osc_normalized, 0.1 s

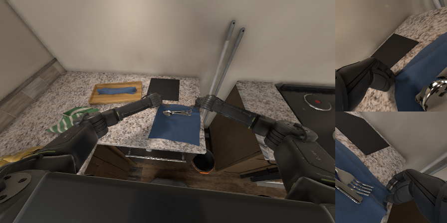R 605 -148 942, 4 0 -100, 100 4 4, 15, tips 10 26 106, 21 53 104, 3 53 105, -10 53 102, -23 54 92. L 618 108 926, 8 0 -100, -100 0 -8, 0, tips 17 -39 102, 18 -50 106, 4 -42 102, -10 -43 102, -23 -44 92. Base. Head 6 54. Camera 127 7 1542, 58 6 -81, 10 -100 0

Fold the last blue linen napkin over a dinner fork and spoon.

[-0.004, 0.000, -0.003, 0.000, 0.000, 0.000, 0.48, 0.001, -0.008, -0.003, -0.004, 0.006, 0.002, 0.000, 0.007, -0.003, 0.000, 0.008, 0.003, 0.000, 0.009, 0.000, 0.000, 0.000, 0.000, 0.000, 0.000, 0.000, 1.00, 0.000, 0.000, 0.000, 0.000, 0.000, 0.000, 0.000, 0.000, 0.000, 0.000, 0.000, 0.000, 0.000, 0.000, 0.000, 0.000, 0.000, 0.000, 0.000, 0.000]
